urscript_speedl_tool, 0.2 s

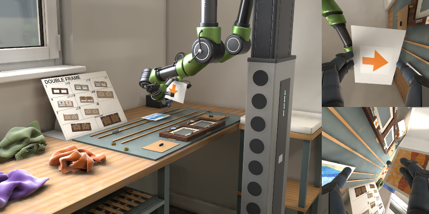R 70 374 2014, -14 59 -79, 35 -72 -60, 112, tips 0 -65 145, 12 64 147, -12 64 147. L 60 320 1916, 57 6 82, -17 98 5, 96, tips 0 57 145, 12 -56 147, -12 -56 147. Base. Camera 508, 0 21 98, 100 0 0

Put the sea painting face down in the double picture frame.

speedl(in_tool([-0.019, -0.161, -0.008, 0.83, 0.83, -0.78]), a=5) # right
rq_move(28) # right
set_thumb([0.000, 0.000, 0.000]) # right
set_index([0.000, 0.000, 0.000]) # right
set_middle([0.000, 0.000, 0.000]) # right
speedl(in_tool([0.108, 0.050, 0.055, -0.62, 0.77, 0.85]), a=5) # left
rq_move(92) # left
set_thumb([0.000, 0.000, 0.000]) # left
set_index([0.000, 0.000, 0.000]) # left
set_middle([0.000, 0.000, 0.000]) # left
set_base([0.000, 0.000, 0.00])
